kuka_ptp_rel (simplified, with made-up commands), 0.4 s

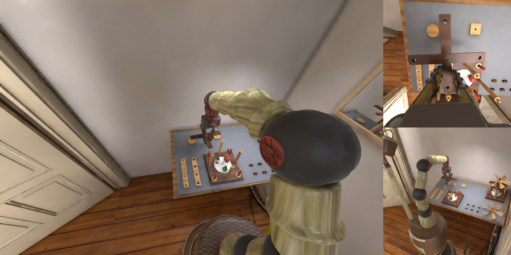R joints -11 0 27 93 0 59 -3, 547 105 217, 1 0 -100, 25 -97 0, 25. Torso joints 173. Base. Camera 57 194 825, 69 1 -72, 2 -100 0

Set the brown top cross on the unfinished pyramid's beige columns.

PTP_REL {A1 4.22, A2 -10.27, A3 -1.05, A4 7.69, A5 -0.09, A6 3.26, A7 -1.63}
GRIP(0.0)
